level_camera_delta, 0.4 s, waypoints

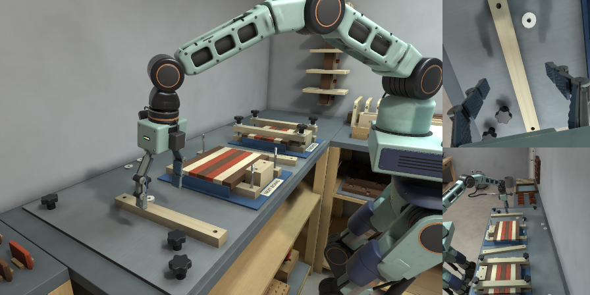R -145 313 591, -12 99 8, 52 -1 85, 107. Base. Camera 401, 0 32 95, 100 0 0

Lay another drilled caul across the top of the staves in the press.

R499513501499500500460
